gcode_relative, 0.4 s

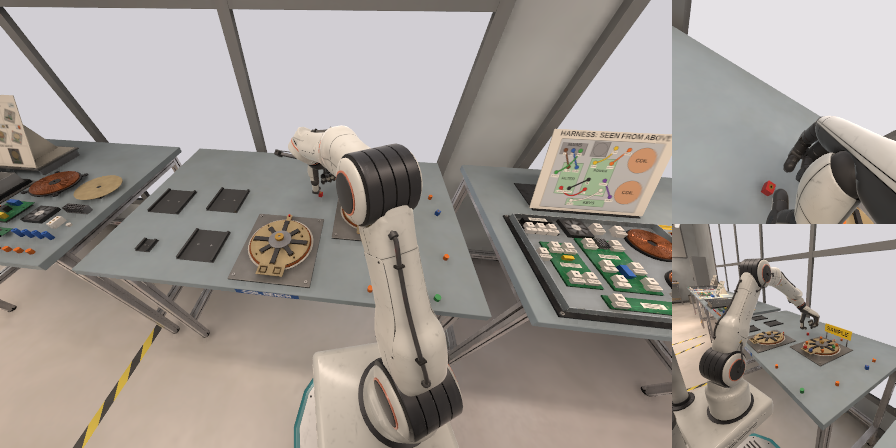R 774 100 48, -1 -1 -100, 88 -47 0, 15, tips 24 41 155, 24 93 157, 9 62 105, -14 57 94, -30 55 85. Base. Head -8 47. Camera 21 146 631, 68 -10 -73, -14 -99 0

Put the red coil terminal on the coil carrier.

G91 G1 X1.6 Y-0.3 Z-0.8 A0.0 B-0.1 C0.4 S14.7
